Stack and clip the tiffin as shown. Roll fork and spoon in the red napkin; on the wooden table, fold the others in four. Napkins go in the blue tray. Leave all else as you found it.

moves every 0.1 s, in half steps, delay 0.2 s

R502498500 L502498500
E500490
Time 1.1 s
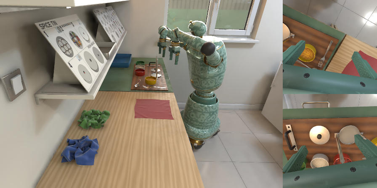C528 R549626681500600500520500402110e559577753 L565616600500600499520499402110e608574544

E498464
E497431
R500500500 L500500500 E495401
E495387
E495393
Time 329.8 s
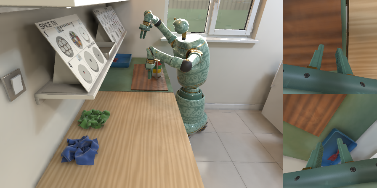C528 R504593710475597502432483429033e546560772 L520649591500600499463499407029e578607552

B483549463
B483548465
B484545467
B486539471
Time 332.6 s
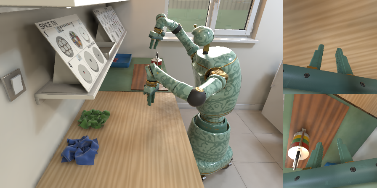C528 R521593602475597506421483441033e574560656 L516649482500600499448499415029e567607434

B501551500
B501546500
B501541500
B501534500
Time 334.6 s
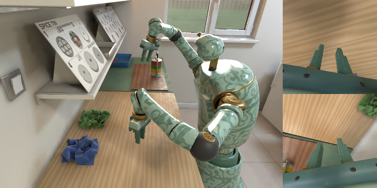C528 R504593524476597506421484441033e558560579 L500649405500600499448500415029e551607357

hold
hold
hold
E505501
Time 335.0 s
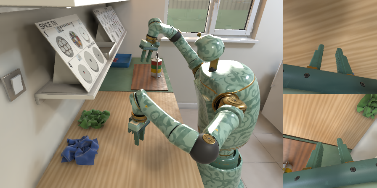C528 R504593525475597506421483441033e558560578 L500649405500600499448499415029e550607356

E526506
E557513
E587519
E603522
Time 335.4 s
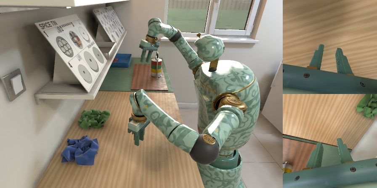C528 R504593525475597506421483441033e558560578 L500649405500600499448499415029e550607356

E597521
E572516
hold
hold
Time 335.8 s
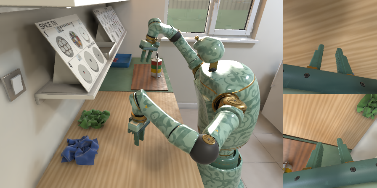C528 R504593525475597506421483441033e558560578 L500649405500600499448499415029e550607356

hold
hold
hold
hold
hold
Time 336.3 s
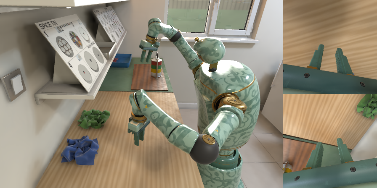C528 R504593525475597506421483441033e558560578 L500649405500600499448499415029e551607356

R498506498500496500500 L498498506500498500500
R492514494502492500500 L494498512500496502503
R482528491504486500500 L489498522500492504500
R473542485504480500500 L485498529502490504500
R467554481504474500500 L479498537502488504500
R461560479506470500500 L476498545502486506500
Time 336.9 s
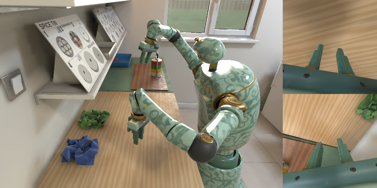C528 R502597523475597506426485435033e555563577 L498648408498600499451498413032e548607359

R461562477506470500500 L476498547502484506500
R461562477504470500500 L476496545502484506500
R461564477504468500500 L476496545502484508500
R461564477506468502500 L476498547502484508500
